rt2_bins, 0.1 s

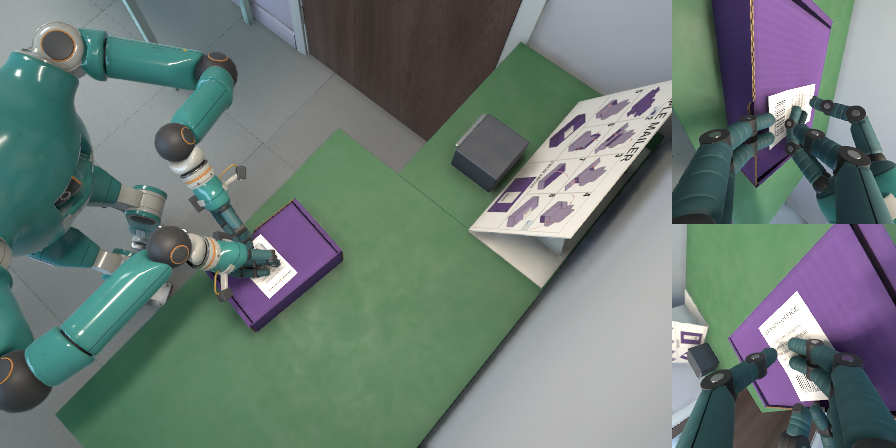R 632 -119 93, 55 19 -82, -77 -27 -58, 11, tips 0 -16 145, 12 12 146, -12 13 146. L 576 -80 102, 57 -50 -65, 53 -38 76, 20, tips 0 19 145, 12 -18 147, -12 -18 146. Base. Camera 864 -358 1159, -10 31 -95, 98 20 -4

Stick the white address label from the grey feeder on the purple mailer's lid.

0 128 128 128 128 128 128 221 128 128 128 128 129 128 128 129 128 128 128 128 128 128 128 216 128 128 128 128 128 128 128 128 128 128 128 128
